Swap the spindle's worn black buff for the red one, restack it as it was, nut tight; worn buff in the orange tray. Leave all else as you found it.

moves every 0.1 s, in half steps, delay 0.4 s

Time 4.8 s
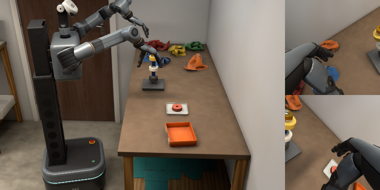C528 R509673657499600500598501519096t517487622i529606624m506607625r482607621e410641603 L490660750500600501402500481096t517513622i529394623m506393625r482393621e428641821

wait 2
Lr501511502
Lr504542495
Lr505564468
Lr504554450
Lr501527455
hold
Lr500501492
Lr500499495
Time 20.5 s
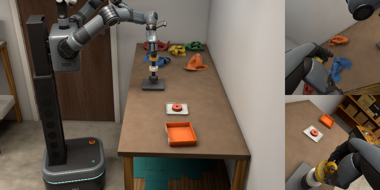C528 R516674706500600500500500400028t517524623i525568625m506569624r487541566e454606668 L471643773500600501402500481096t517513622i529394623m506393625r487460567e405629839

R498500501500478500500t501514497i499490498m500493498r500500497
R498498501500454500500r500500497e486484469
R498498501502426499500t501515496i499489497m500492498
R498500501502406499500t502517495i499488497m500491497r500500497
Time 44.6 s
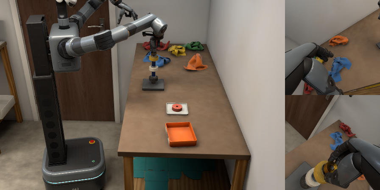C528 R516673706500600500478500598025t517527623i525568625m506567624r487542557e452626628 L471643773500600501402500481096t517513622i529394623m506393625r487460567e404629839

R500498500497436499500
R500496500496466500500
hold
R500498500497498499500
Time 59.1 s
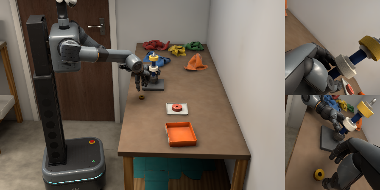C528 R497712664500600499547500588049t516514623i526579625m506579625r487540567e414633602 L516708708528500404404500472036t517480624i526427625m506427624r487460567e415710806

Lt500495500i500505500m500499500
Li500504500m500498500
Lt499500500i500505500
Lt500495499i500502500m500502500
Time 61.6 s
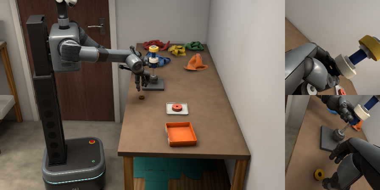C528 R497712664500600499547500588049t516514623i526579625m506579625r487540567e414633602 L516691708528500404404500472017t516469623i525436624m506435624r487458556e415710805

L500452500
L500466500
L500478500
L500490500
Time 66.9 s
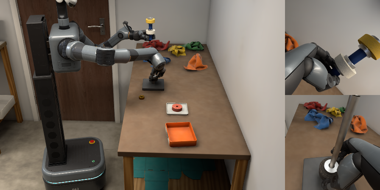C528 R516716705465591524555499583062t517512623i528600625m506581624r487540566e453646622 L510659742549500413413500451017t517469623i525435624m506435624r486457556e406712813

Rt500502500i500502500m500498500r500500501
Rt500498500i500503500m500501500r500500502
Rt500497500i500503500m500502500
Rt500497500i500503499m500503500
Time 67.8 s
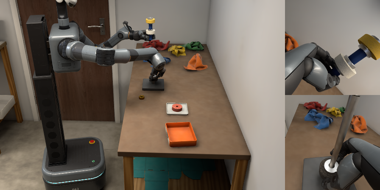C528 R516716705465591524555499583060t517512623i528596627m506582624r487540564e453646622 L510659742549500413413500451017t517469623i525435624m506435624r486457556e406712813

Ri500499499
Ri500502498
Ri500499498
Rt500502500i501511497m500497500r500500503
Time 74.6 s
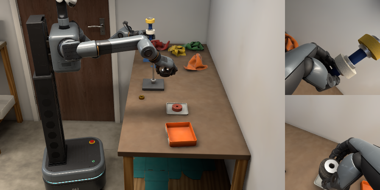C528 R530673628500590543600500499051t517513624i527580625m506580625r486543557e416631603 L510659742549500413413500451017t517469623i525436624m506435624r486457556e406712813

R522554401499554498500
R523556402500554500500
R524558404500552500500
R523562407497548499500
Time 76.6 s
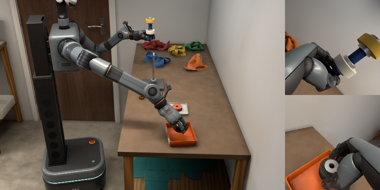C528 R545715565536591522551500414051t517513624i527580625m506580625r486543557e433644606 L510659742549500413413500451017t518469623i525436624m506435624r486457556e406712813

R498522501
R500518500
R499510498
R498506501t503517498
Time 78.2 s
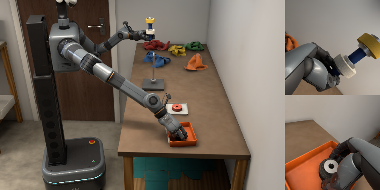C528 R545727565536591521552500414055t517510624i527581625m506581624r486543557e436650607 L510659742549500413413500451017t518469623i525436624m506435624r486457556e406712813

R507468503477500539500r500498506
R507476503479500536500r500499505
R504482502483500526500r500500504e539502535
R501488502490500515500
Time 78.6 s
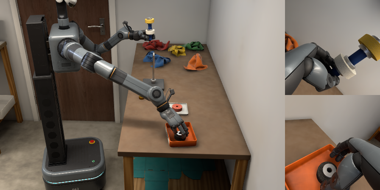C528 R545719565520597512551500414069t517504624i527589625m506589625r487541561e440648610 L510659742549500413413501451017t516469623i525436624m506434624r486457556e406712813

hold
hold
Lt505477491
hold
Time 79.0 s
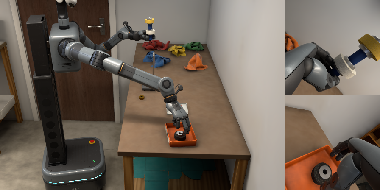C528 R546716565501600500551500414071t517503624i528590625m506590625r487540566e447649616 L510659742549500413413500451017t516469623i525436624m506434624r486457556e406712813

Rt500499500i500502500m500495499
Rt500494500i501507500m500478491
Rt500488499i501512500m500462474
Rt500486498i501512499m500461460
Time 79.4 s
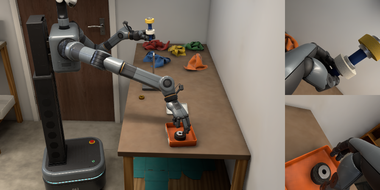C528 R546715565500600500551500414071t517503624i528590625m506590625r487541566e448649617 L510659742549500413413500451017t516469623i525436624m506435624r486457556e406712813

Ri501508498m500476461
hold
Rm500498489
Rt500499500m500499496
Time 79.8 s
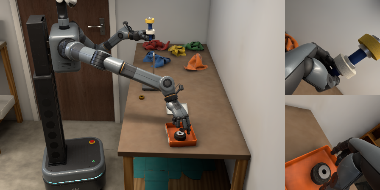C528 R546715565500600500551500414069t517493623i529602625m506553601r487541566e448649617 L510659742549500413413500451017t517469623i525436624m506435624r486457556e406712813

hold
hold
hold
R500502500t500502501i500501500
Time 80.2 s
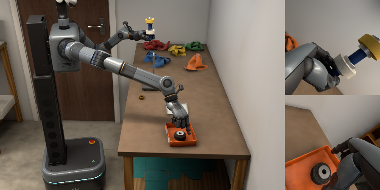C528 R546715565500600500551500414069t517488622i529601625m506544576r487541566e448649617 L510659742549500413413500451017t517469623i525436624m506435624r486457556e406712813

R500506500t500507502i499495500
R499508498t500511502i499490500
R497508499t500510501i499489499
R498506501t500511498i499490494
R499506498t500510493i499489487
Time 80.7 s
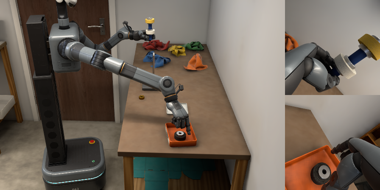C528 R546716565500600500551500414068t517488622i529601625m506544575r487541566e448649617 L510659742549500413413500451017t517469623i525436624m506435624r486457556e406712813

R499506498t500511488i499489485 Lt506477492
R500506500t500511486i500497493
R498506501t500504493i500497495
R498506501t500504494
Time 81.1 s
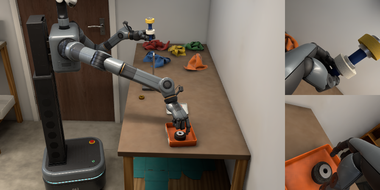C528 R546717565500600500551500414047t517502623i527587622m506544575r487541566e448650617 L510659742549500413413500451017t517469623i525436624m506435624r486457556e406712813

R500506500t500501502i500496498m500500499
R500506500t500502498i500500499m500501500
R498508501
R497508499i500501500 Lt503476492
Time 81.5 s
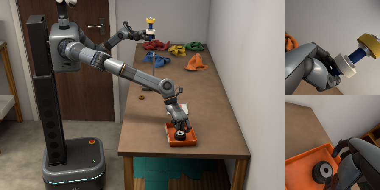C528 R545719564500600500551500414032t517513610i527579610m506544575r487541566e448650617 L510659742549500413413500451017t518469623i525436624m506435624r486457556e406712813

R499508498
R499508498m500499500
R500512500
R500514500
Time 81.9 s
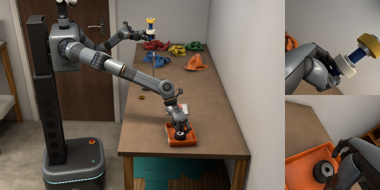C528 R545721564500600500551500414029t517515609i527577609m506544575r487541566e449651617 L510659742549500413413500451017t518469623i525436624m506435624r486457556e406712813

R500516500
R499516498
R498510501
hold
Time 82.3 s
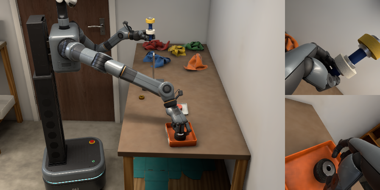C528 R545723564500600500551500414029t517515608i527578609m506544575r487541566e449652617 L510659742549500413413500451017t517469624i525436624m506435624r486457556e406712813

hold
hold
hold
Rt500505500i499495500
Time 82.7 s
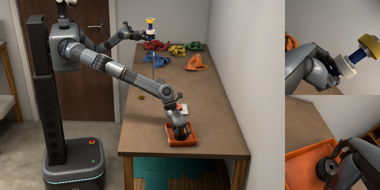C528 R545726564500600500551500414029t517515608i527578609m506543575r487541566e450654618 L510659742549500413413500451017t517469624i525436624m506435624r486457556e406712813

hold
Ri499495500
Rt500503500i499495500
Rt500502500i499495500
Rt500502500i499495500
Rt500503500i499495500
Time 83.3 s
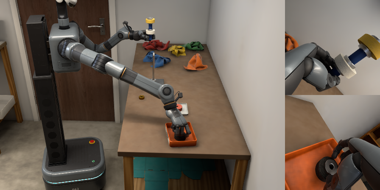C528 R545726564500600500551500414024t517518608i526574609m506543575r487541566e449654618 L510659742549500413413500451017t517469624i525436624m506435624r486457556e406712813

Rt500499499i500499499
R500500500t501502499i500497499m500500498r500500499
Ri500497498m500500497r500500497
Rt501504499i500496499
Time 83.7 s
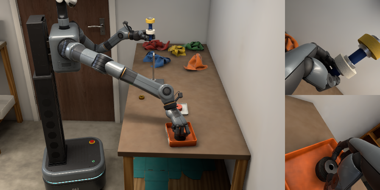C528 R545726564500600500551500414018t517521608i526568610m506543575r487541566e449654618 L510659742549500413413500451017t517469624i525436624m506435624r486457556e406712813

Rt500504499m500500497r500500497
Ri500495499m500500497r500500497
Rt500504498m500500497
Rt500505498i499494498m500500497r500500497
R500496500
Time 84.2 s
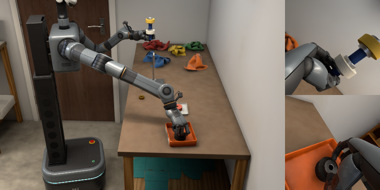C528 R545726564500600500551500414017t518522608i526568609m506544572r487541564e450654618 L510659742549500413413500451017t517469624i525436624m506435624r486457556e406712813

R500486500t501505498i500493497m500500497r500500497
R500474500
R497468499m500500497r500501498
R498460508
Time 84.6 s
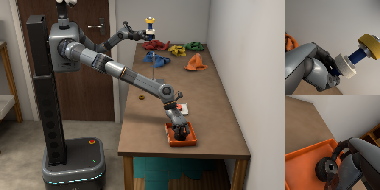C528 R545725564500600500551500414017t517523608i526568609m506544569r487541561e450654618 L510659742549500413413500451017t517469624i525436624m506435624r486457556e406712813

R500448528500498500500
R502444555500486500500m500501498r500501499
R504450584500468500500e460452475
R504460607500450500500e458454476 Lt503476491m500506498
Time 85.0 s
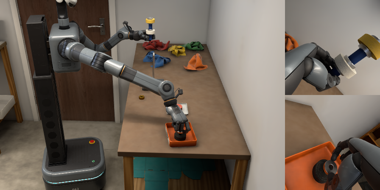C528 R545720564500600500551500414017t517523608i526568609m506544566r487541558e448652617 L510659742549500413413500451017t517469624i525436624m506435624r486457556e406712813

R504472616500438500500
R505486621501428502500
R506494622503420501500
R507502621502416499500
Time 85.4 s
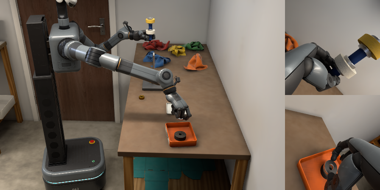C528 R546709579500600499565499424017t517523608i526568609m506545563r486542557e442643612 L510659742549500413413500451017t517469624i525436624m506435624r486457556e406712813

R506512620500412500500
R505520609500416500500
R506526592502428499500
R504532565502448499500 Lt506477491
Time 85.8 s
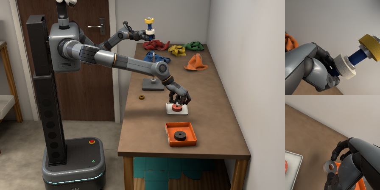C528 R548706605500600500596500471017t517523608i526568609m506545563r486542557e435638609 L510659742549500413413500451017t516469623i525436624m506434624r486457556e406712813

R503532536502472499500e522510513
R501524513503488501500
R500510504
R498504501500500500500
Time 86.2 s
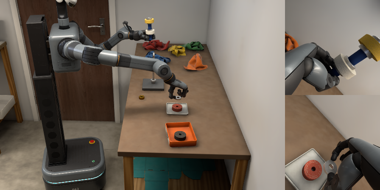C528 R549711628500600500596500528017t517523608i526568609m506545563r486542557e438640611 L510659742549500413413500451017t516469623i525436624m506434624r486457556e406712813

hold
hold
R498512501
R497524502
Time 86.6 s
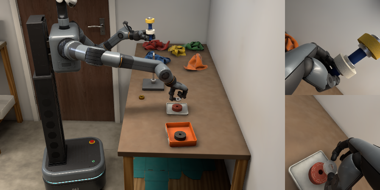C528 R549715631500600501593500536017t517523608i526568609m506545563r486542557e442641612 L510659742549500413413500451017t517469623i525436624m506435624r486457556e406712813

R498530504
R499530503
R498526501
R498520501
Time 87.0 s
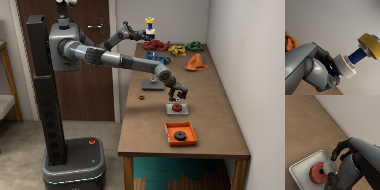C528 R549718631500600501593500536017t517523608i526568609m506545563r486542557e442642612 L510659742549500413413500451017t517469623i525436624m506435624r486457556e406712813

R497518499
R499514498
R500508500
hold
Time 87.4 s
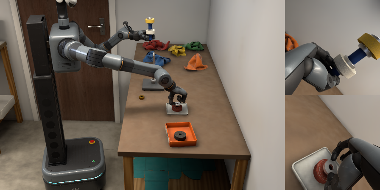C528 R549723631500600501593500536017t517523608i526568609m506545563r486542557e443644613 L510659742549500413413500451017t517469623i525436624m506435624r486457556e406712813

R500500500498500501500
hold
hold
R500500500500498500500t501503499i500494498
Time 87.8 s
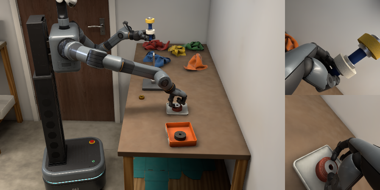C528 R549726631500600501593499536017t517523608i526568609m506545563r486542557e443645613 L510659742549500413413500451017t517469623i525436624m506435624r486457556e406712813

R500500500500496500500t500501499i500498499
R500500500500500500500t500499500i500501500
R498498501t500498500i500502500
R498488501502502499500t500497500i500503500
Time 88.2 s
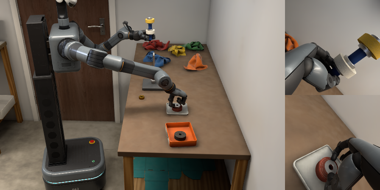C528 R549726631500600500593500536017t517523608i526568609m506545563r486542557e443645613 L510659742549500413413500451017t517469623i525436624m506435624r486457556e406712813

R499478498504502502500t500496500i500505500m500500502r500499501
R501476497514500508500t500492502i501509501m500500506r500499505
R501478497528500511500i501509502m500498507r500498506
R501480497539500514500m500499507r500498506
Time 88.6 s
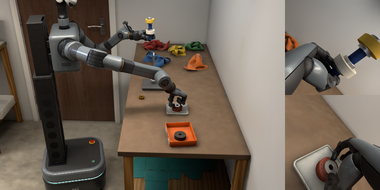C528 R549725631500600500593500537019t517522608i526569609m506545563r486542557e443645613 L510659742549500413413500451017t517469623i525436624m506435624r486457556e406712813

R502482496543498517500i500502501m500500506r500499505
R502486499536498513500r500500504
R500490500527500510500
R497494499515500505500m500500501
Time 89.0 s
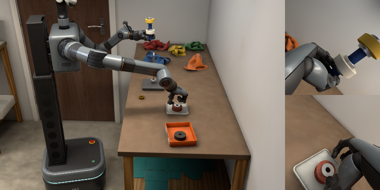C528 R549720631494599515593500536031t517514610i527578611m506543569r487541562e444646613 L510659742549500413413500451017t517469623i525436624m506435624r486457556e406712813

R497498499m500500501
hold
hold
hold
